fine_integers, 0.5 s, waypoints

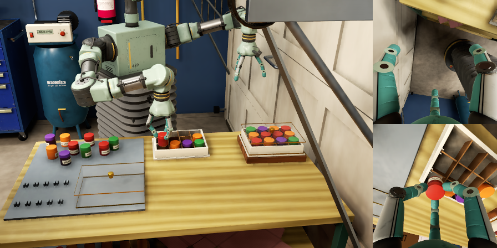R 517 -183 96, 0 0 -100, 54 84 0, 34, tips 0 -25 146, 23 13 146, -21 12 146. L 490 307 234, 0 0 -100, 22 -98 0, 142, tips 0 82 147, 71 -41 147, -71 -41 147. Base. Camera 1550 -906 769, -69 56 -45, 63 78 0
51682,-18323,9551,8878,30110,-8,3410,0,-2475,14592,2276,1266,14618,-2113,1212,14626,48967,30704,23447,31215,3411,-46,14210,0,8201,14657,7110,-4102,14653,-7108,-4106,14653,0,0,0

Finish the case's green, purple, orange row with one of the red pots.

51762,-18407,6517,8877,30109,-6,1916,0,-1422,14213,889,558,14022,-717,400,14020,48976,30711,23437,31228,3410,-43,14210,0,8202,14656,7110,-4102,14653,-7108,-4106,14653,-19,7,0
